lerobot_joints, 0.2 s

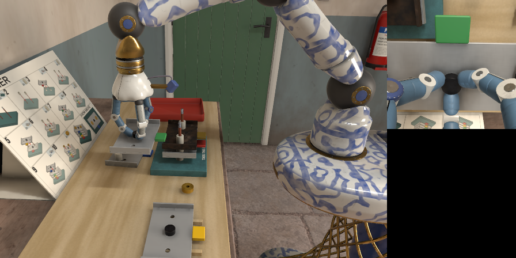R joints -5 38 11 72 -8 71 -43, 596 115 152, -1 -1 -100, 49 87 -1, 16, tips 0 -17 146, 14 8 146, -14 7 146. Torso joints 526. Base. Camera 440 758 487, 3 -89 -45, -100 -4 2
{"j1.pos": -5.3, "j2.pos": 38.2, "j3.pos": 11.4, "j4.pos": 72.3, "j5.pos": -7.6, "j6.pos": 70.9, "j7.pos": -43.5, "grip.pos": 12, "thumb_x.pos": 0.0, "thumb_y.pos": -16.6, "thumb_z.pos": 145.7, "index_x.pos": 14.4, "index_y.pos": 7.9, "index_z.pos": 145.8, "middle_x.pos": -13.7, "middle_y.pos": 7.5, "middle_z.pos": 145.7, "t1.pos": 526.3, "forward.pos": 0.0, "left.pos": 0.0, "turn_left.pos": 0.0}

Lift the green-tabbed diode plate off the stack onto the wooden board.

{"j1.pos": -8.2, "j2.pos": 45.8, "j3.pos": 11.1, "j4.pos": 66.4, "j5.pos": -8.5, "j6.pos": 68.7, "j7.pos": -41.2, "grip.pos": 1, "thumb_x.pos": 0.0, "thumb_y.pos": -4.5, "thumb_z.pos": 139.5, "index_x.pos": -2.1, "index_y.pos": -1.6, "index_z.pos": 136.4, "middle_x.pos": 3.0, "middle_y.pos": -2.0, "middle_z.pos": 136.0, "t1.pos": 526.3, "forward.pos": 0.1, "left.pos": 0.1, "turn_left.pos": 0.0}
